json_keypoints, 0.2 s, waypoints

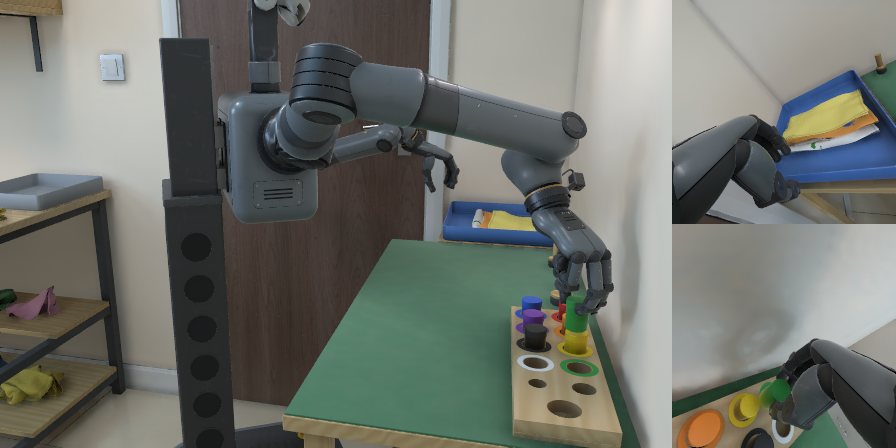R 404 -581 876, 0 0 -100, 10 -100 0, 26, tips 16 24 124, 25 68 125, 6 64 125, -14 43 56. L 571 244 876, 17 -1 -99, -99 4 -17, 37, tips 17 -20 124, 26 -73 125, 6 -73 125, -15 -73 121. Base. Camera -157 -1297 1220, 26 93 -26, 96 -27 -1
{"right": {"points": [404.0, -580.7, 996.1, 402.0, -558.4, 876.0, 406.5, -604.2, 876.2], "thumb": [16.0, 23.7, 123.6], "index": [25.4, 68.0, 124.8], "middle": [5.6, 64.4, 124.7], "ring": [-13.6, 43.2, 56.3]}, "left": {"points": [550.8, 244.6, 994.3, 542.7, 245.1, 871.2, 598.5, 242.7, 880.6], "thumb": [16.8, -20.2, 123.7], "index": [25.9, -73.2, 124.8], "middle": [5.6, -73.5, 124.7], "ring": [-14.9, -73.4, 121.0]}, "base": [0.0, 0.0, 0.000]}

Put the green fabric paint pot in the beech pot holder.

{"right": {"points": [394.1, -603.4, 991.9, 393.1, -588.6, 871.9, 395.6, -619.3, 872.0], "thumb": [16.5, 30.9, 122.3], "index": [25.4, 63.9, 123.9], "middle": [5.6, 61.3, 123.6], "ring": [-13.5, 43.2, 56.2]}, "left": {"points": [550.6, 244.8, 994.5, 542.5, 245.3, 871.4, 598.4, 242.9, 880.8], "thumb": [16.9, -20.0, 123.8], "index": [26.3, -73.2, 124.8], "middle": [5.6, -73.6, 124.7], "ring": [-15.3, -73.4, 121.0]}}
